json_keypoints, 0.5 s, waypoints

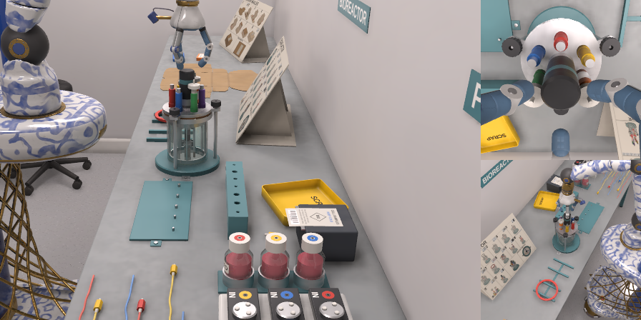R 441 139 301, 0 -1 -100, 38 92 -1, 55, tips 0 -36 147, 30 17 146, -31 17 146. Base. Camera 702 -1297 668, -7 91 -41, 100 9 3
{"arm": {"points": [441.2, 139.6, 420.6, 426.5, 104.5, 300.8, 455.2, 173.4, 300.3], "thumb": [0.0, -35.6, 146.5], "index": [30.5, 17.4, 146.5], "middle": [-30.5, 17.4, 146.5]}, "base": [0.0, 0.0, 0.000]}

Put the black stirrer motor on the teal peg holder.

{"arm": {"points": [438.8, 139.9, 379.0, 424.1, 104.6, 259.3, 453.0, 173.9, 258.8], "thumb": [0.0, -35.8, 146.6], "index": [30.9, 17.5, 146.5], "middle": [-30.9, 17.5, 146.5]}, "base": [0.1, 0.1, 0.000]}
